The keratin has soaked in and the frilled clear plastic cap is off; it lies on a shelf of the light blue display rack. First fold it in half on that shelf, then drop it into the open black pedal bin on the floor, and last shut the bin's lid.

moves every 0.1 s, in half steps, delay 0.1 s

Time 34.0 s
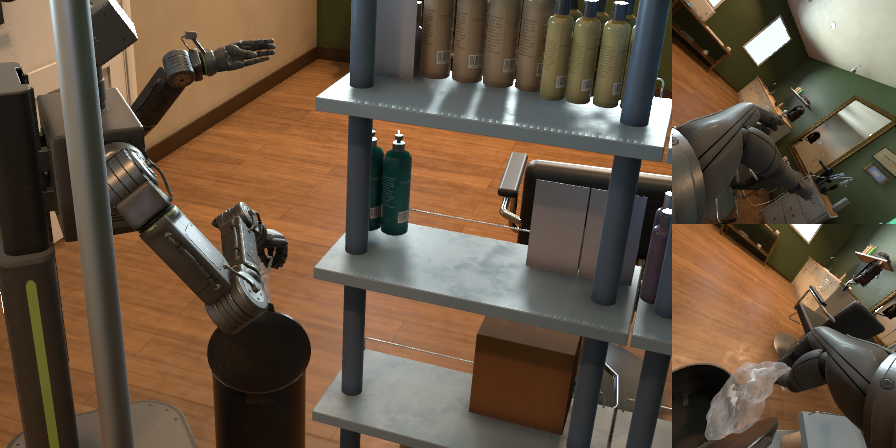C526 R463759723506598516567484572000t513532605i518542605m504539606r490538602l476540592e454725622 L456644778592485464464504407081t513510603i518411604m503411605r489410602l476412586e363709790

R479626554483502471500e449534582
R479628548483502471500e447528583
R480630542484502469500e440526583
R482632535484500469500e436520582
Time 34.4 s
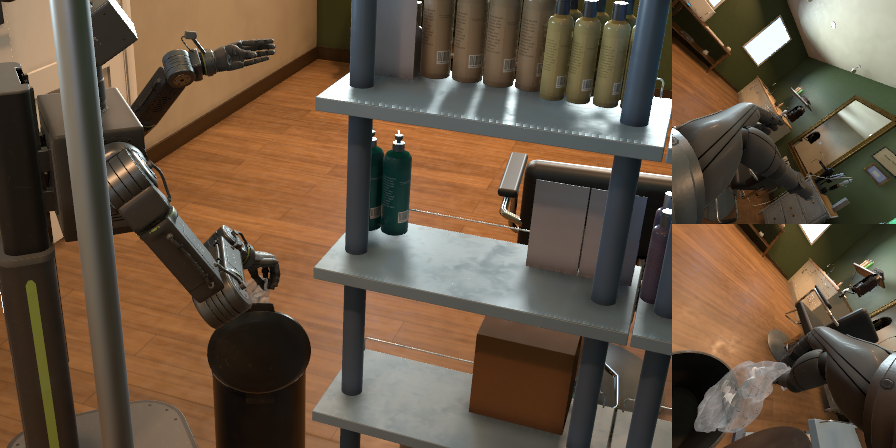C526 R460780733523597507565480573000t513532605i518542605m504539606r490538602l476540592e445731636 L456644778592485464464504407081t513510603i518411604m503411605r489410602l476412586e363709790

R486632527485498471500e434514584
R491618516488496474500e440506575
R496598507491494479500
R500562500
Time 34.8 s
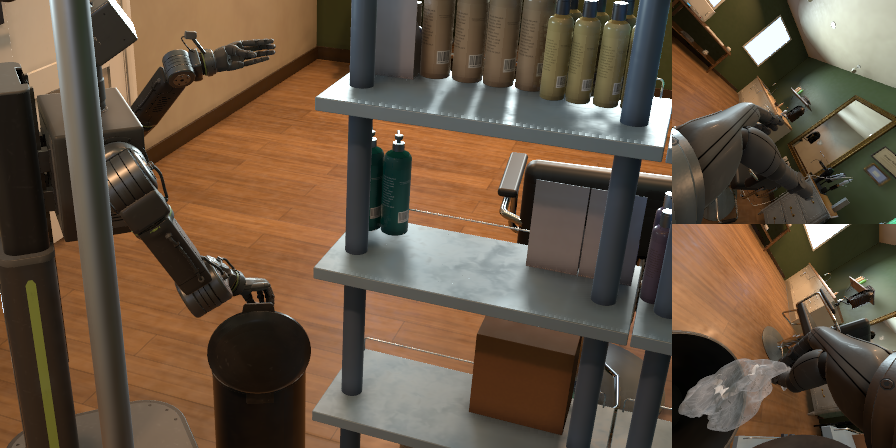C526 R458801738539592500560475576000t513532605i518542605m504539606r490538602l476540592e434734650 L456644778592485464464504407081t513510603i518411604m503411605r489410602l476412586e363709790

R501532496
hold
Rt502519492i499488495m500494496
Rt501513495i499492496m500496497
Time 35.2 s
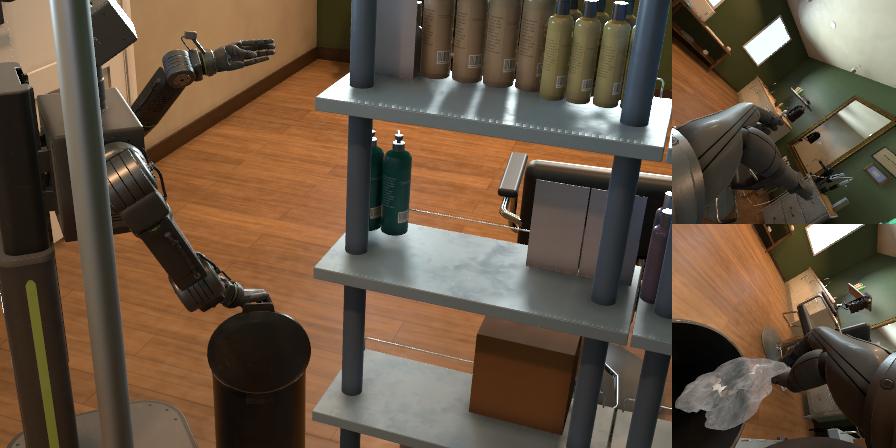C526 R458807738542591499558474577000t513532605i518542605m504539606r490538602l476540592e430734655 L456644778592484464464504407081t513510603i518411604m503411605r489410602l476412586e363709790

hold
hold
hold
R503500497
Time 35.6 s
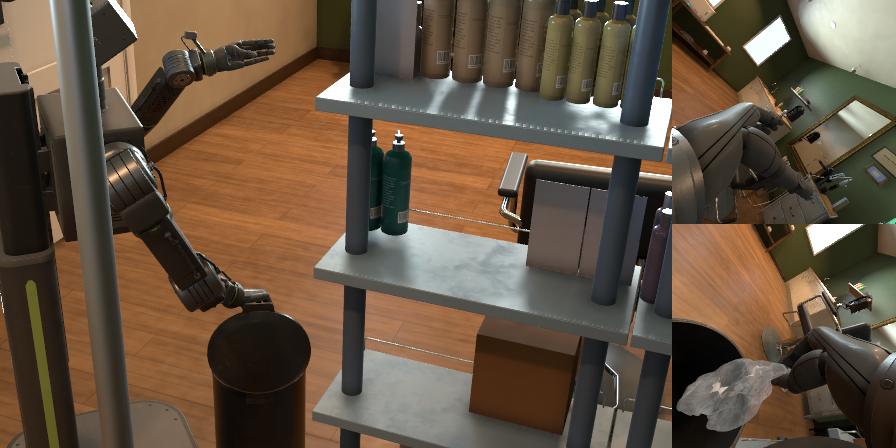C526 R458807738542591499558474577000t512530605i517541605m503539605r490538602l476540592e430734655 L456644778592484464464504407081t513510603i518411604m503411605r489410602l476412586e363709790

hold
hold
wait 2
Rt501512496i500495498m500499499r499503500l500502501
Rt500500499i501509502m500510501r499510501l497510502
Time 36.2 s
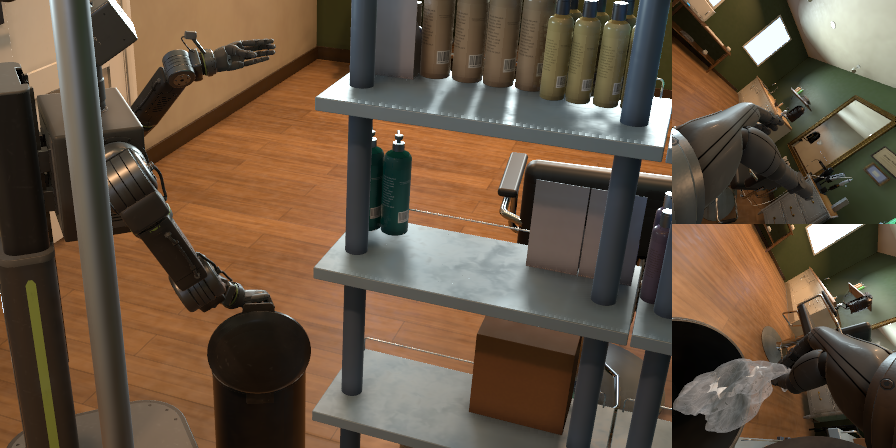C526 R458808738542591499558474577000t512530605i517541605m503539605r490538602l476540592e430734655 L456644778592484464464504407081t513510603i518411604m503411605r489410602l476412586e363709790

Rt500487500i501520501m500521501r499523501l499522501
Rt500483500i500524501m500523500r500521500l501521500
Rt500484500i500518499m500514499r501513499l502516498
Rm500509499r501508499l502508498
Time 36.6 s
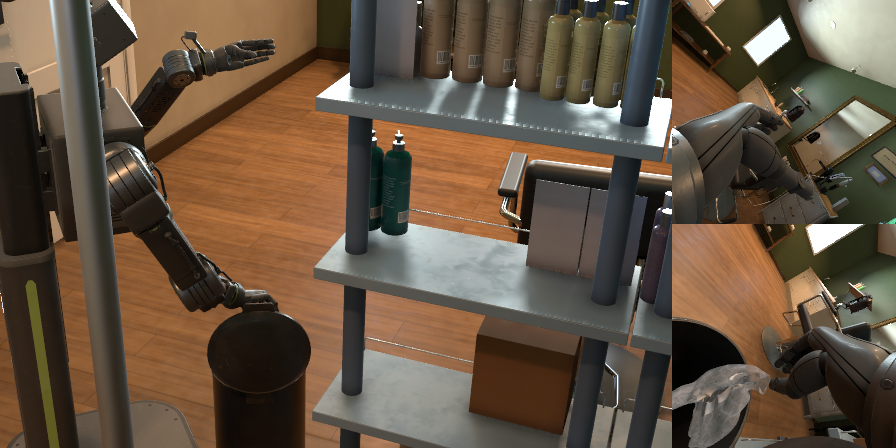C526 R458808738542591499558474577024t512521605i518557607m503557606r488558603l475559594e430734655 L456644778592484464464504407081t513510603i518411604m503411605r489410602l476412586e363709790

Rt500497500i500503499l501504499
hold
hold
Rr500501500
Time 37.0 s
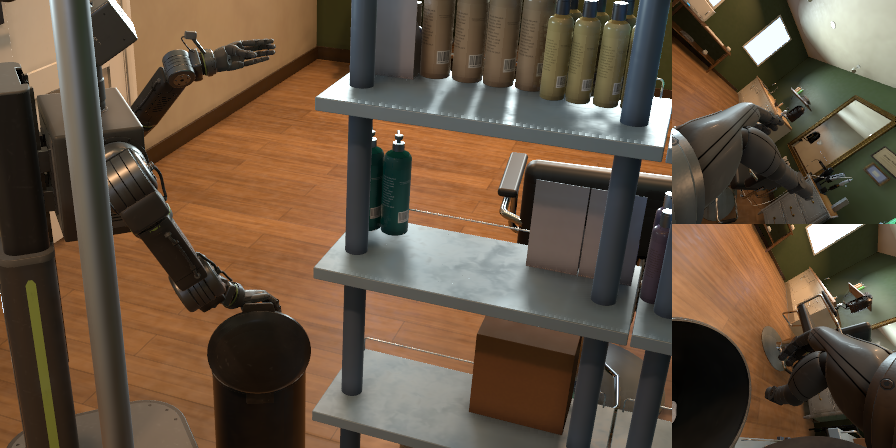C526 R458808738542591499558474577041t512513605i518565605m503566605r489565602l477567592e430734655 L456644778592484464464504407081t513510603i518411604m503411605r489410602l476412586e363709790

hold
hold
hold
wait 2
R497472489507500498500
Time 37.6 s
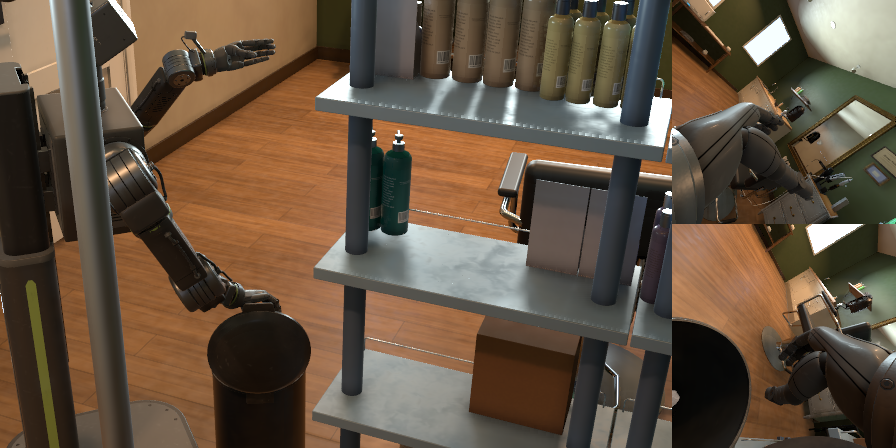C526 R458808738542591499558474577041t512513605i518566605m503566605r489566602l477568592e430734655 L456644778592484464464504407081t513510603i518411604m503411605r489410602l476412586e363709790

R494444478513498497500
R491414464519498497500
R490396454523496498500e544504398
R488384445526494497500e546496392
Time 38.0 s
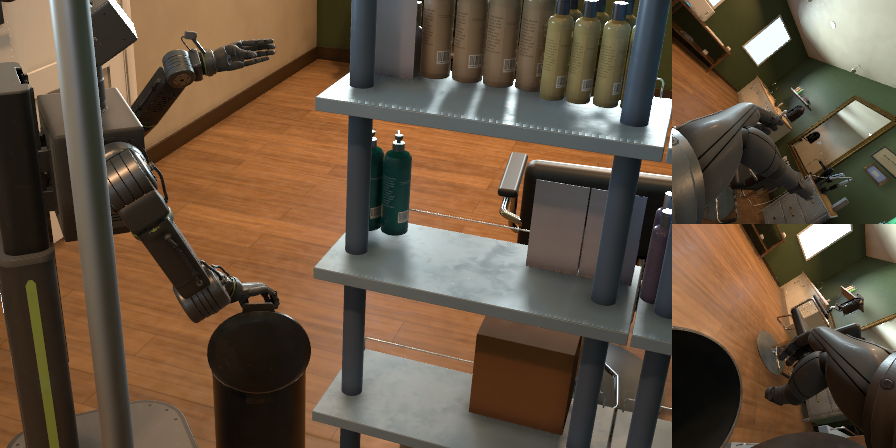C526 R457798734543590506557468576041t512513605i518566605m503566605r489566602l477568592e434736647 L456644778592484464464504407081t513510603i518411604m503411605r489410602l476412586e363709790

R490382439528494497500e544488390
R492382431529492500500
R493386426529492500500
R494394415529490500500
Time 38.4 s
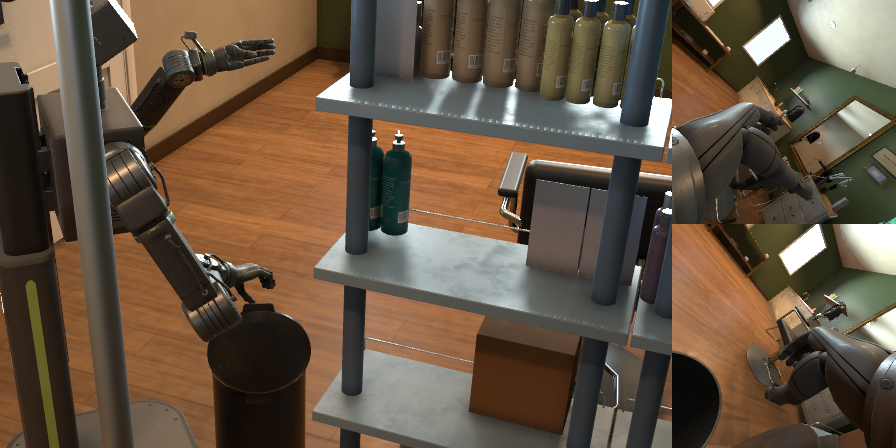C526 R456778725543588522554456572041t512513605i518566605m503566605r489566602l477568592e441734628 L456644778592484464464504407081t513510603i518411604m503411605r489410602l476412586e363709790

R495408405527490499500e523462376
R495436389525490500500e515452367
R496470379522490502500e504444364
R496514379517490505500
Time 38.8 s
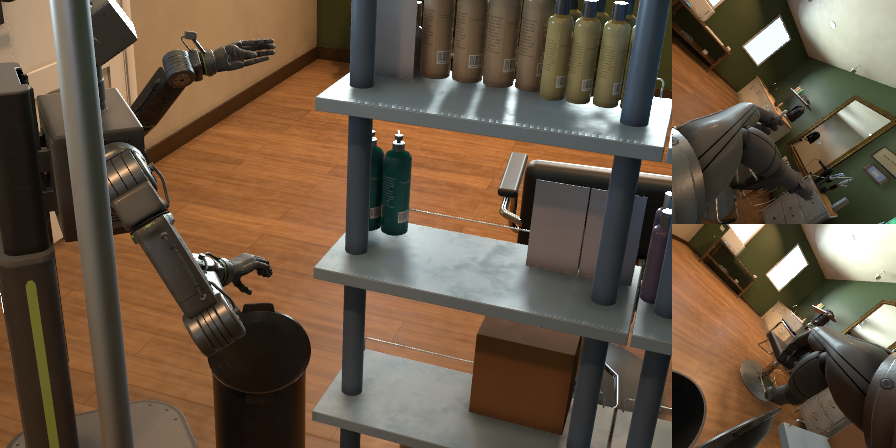C526 R455764709541583537550445567041t512513605i518566605m503566605r489566602l477568592e445729607 L456644778592484464464504407081t513510603i518411604m503411605r489410602l476412586e363709790

R496552385513490506500
R494582399509488506500
R494598415504488507500
R493594450e485500488
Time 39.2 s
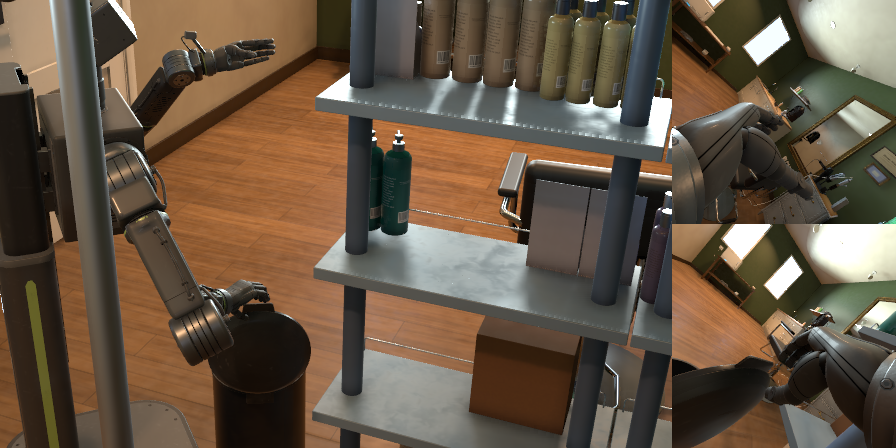C526 R454772691536581546547441566041t512513605i518566605m503566605r489566602l477568592e442720588 L456644777592485464464504407081t513510603i518411604m503411605r489410602l476412586e363709790

R494580490
R494556531
R492538560
R489518578
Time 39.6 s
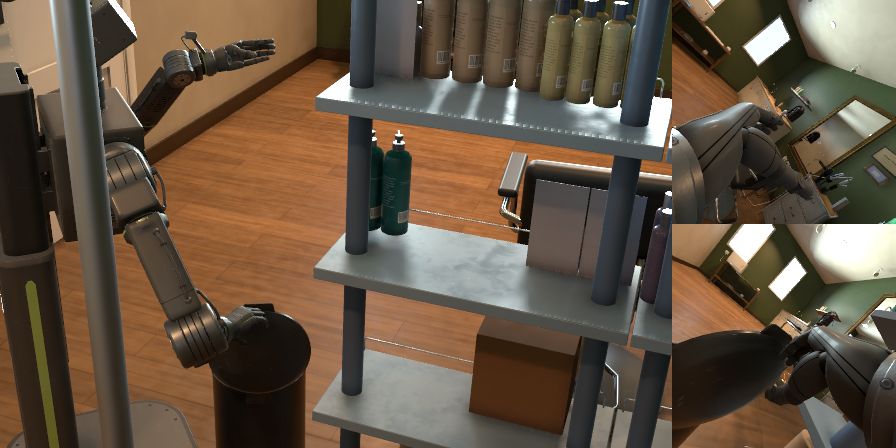C526 R453786690533581547547442567041t512513605i518566605m503566605r489566602l477568592e439723589 L456644777592485464464504407081t513510603i518411604m503411605r489410602l476412586e363709790

R489508588
R488504592e501536575
R488506592
R488514590
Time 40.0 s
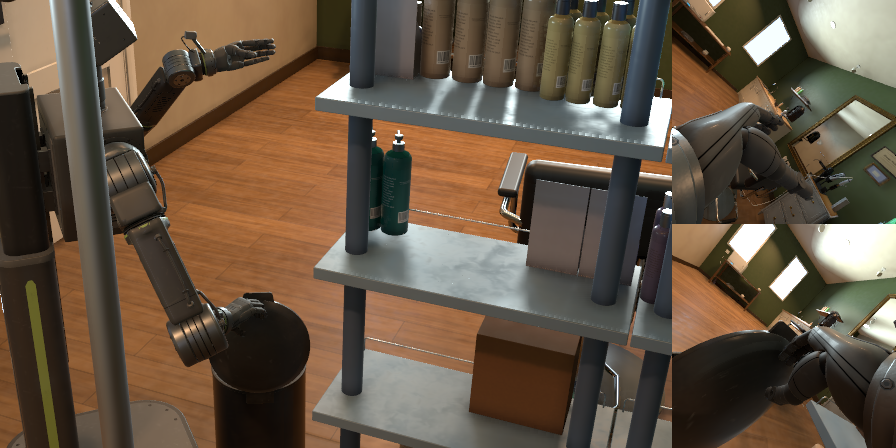C526 R451788704533582547547442567041t512513605i518566605m503566605r489566602l477568592e438730601 L456644777592485464464504407081t513510603i518411604m503411605r489410602l476412586e363709790

R488520590
R489526588
R488526582
R482504557
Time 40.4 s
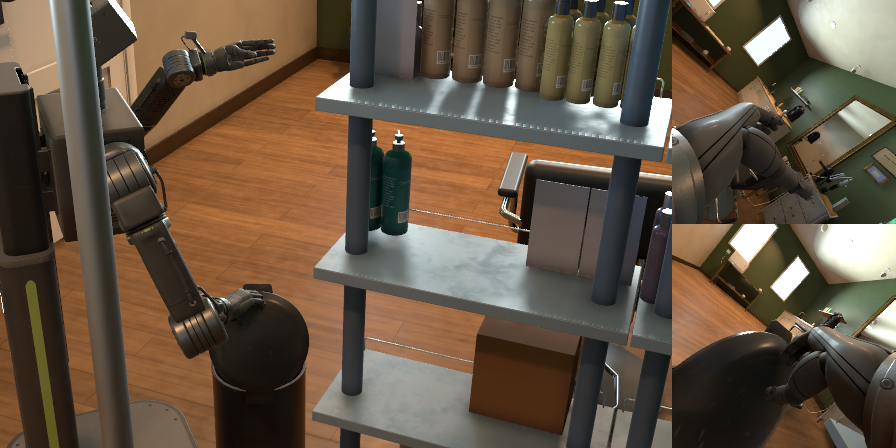C526 R450792720534582547547442567041t512513605i518566605m503566605r489566602l477568592e436735615 L456644778592485464464504407081t513510603i518411604m503411605r489410602l476412586e363709790

R476472527e500502516
R470434488e512490470
R470410457
R473410447
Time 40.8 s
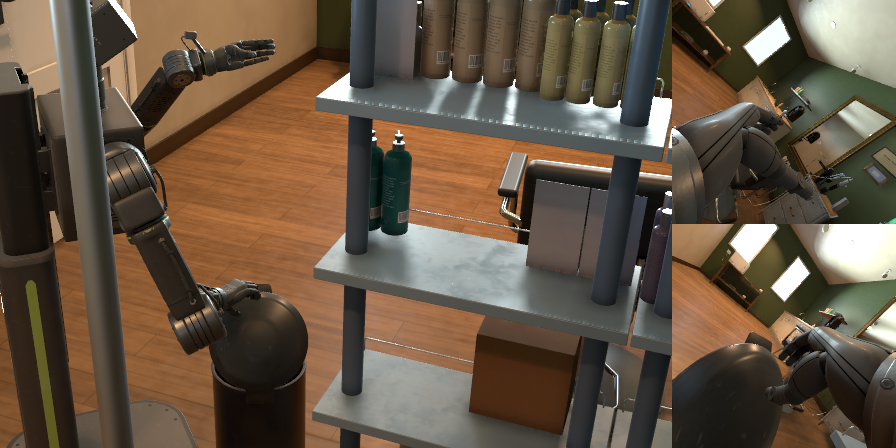C526 R446786724533582547547442567041t512513605i518566605m503566605r489566602l477568592e435737620 L456644778592484464464504407081t513510603i518411604m503411605r489410602l476412586e363709790

R480422451
R488450468
hold
hold
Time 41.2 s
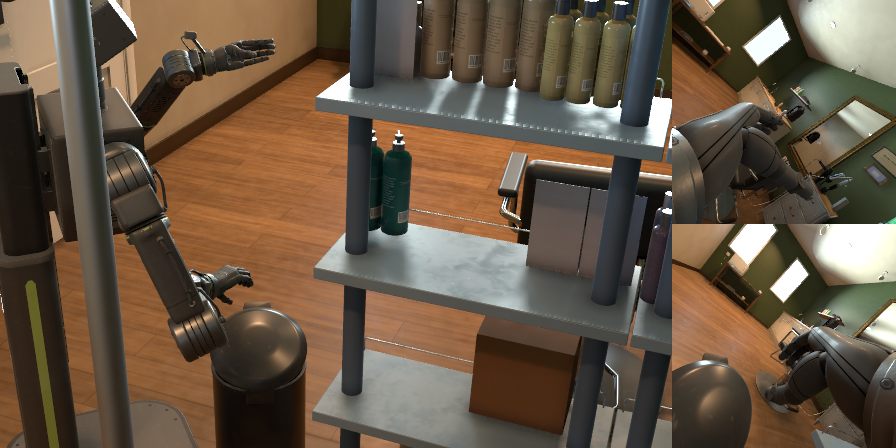C526 R443774717533582547547442567041t512513605i518566605m503566605r489566602l477568592e437734610 L456644778592484464464504407081t513510603i518411604m503411605r489410602l476412586e363709790

hold
hold
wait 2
R496498499
hold
